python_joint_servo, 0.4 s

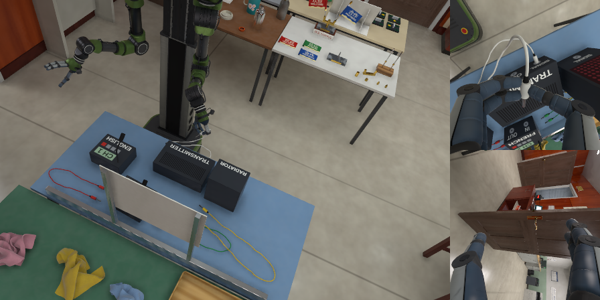R joints 25 -10 125 0 -80 0, 529 -430 287, 88 -40 -26, 24 -11 97, 126, tips 0 -75 146, 12 74 147, -12 74 147. L joints 19 -12 125 -34 -72 -139, 417 415 205, 12 19 -97, 48 85 22, 8, tips 0 13 128, 12 -13 130, -12 -12 131. Torso joints 738. Base. Camera 1566 795 1631, -61 -12 -78, -39 91 16
right.servo_j([0.439, -0.179, 2.184, 0.004, -1.392, -0.006])
right.gripper.move(0.126)
right.move_thumb(0.000, -0.075, 0.146)
right.move_index(0.012, 0.074, 0.147)
right.move_middle(-0.012, 0.074, 0.147)
left.servo_j([0.325, -0.206, 2.186, -0.587, -1.254, -2.431])
left.gripper.move(0.008)
left.move_thumb(0.000, 0.013, 0.128)
left.move_index(0.012, -0.013, 0.130)
left.move_middle(-0.012, -0.012, 0.131)
torso.move(0.738)
base.move(0.000, 0.000, 0.000)

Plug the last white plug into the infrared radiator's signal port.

right.servo_j([0.438, -0.180, 2.185, 0.003, -1.392, -0.005])
left.servo_j([0.563, -0.047, 1.918, -0.572, -1.125, -2.384])
left.gripper.move(0.000)
left.move_thumb(0.000, 0.003, 0.122)
left.move_index(0.012, -0.003, 0.124)
left.move_middle(-0.012, -0.003, 0.126)
base.move(0.000, 0.000, -0.001)
